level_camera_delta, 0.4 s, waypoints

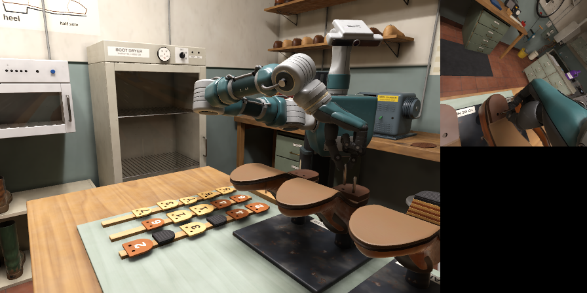R 271 175 584, 6 99 -11, 98 -8 -17, 0, tips 15 38 124, 16 56 125, 7 44 69, -10 41 61, -22 40 55. Base. Camera 1208, 0 23 97, 100 -1 0

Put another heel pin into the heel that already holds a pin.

R503507504498500506500t500504499i501496499m500500500r500500501l501500500 B500500500
